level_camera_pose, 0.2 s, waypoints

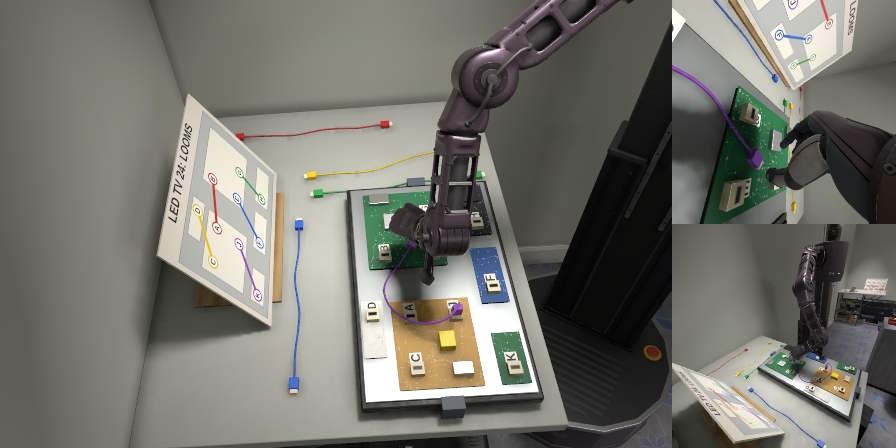R 95 939 725, 26 84 47, -84 -5 55, 19, tips 13 18 105, 13 62 106, 5 37 62, -8 34 55, -18 33 50. Base. Camera 1040, -5 78 63, 100 6 0
R524735431526584547416495555019t500500500i500500500m500500500r500500500l500500500 B500500500

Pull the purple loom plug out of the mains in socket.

R523743432524585546415496553019i501499500m500500499 B500499501
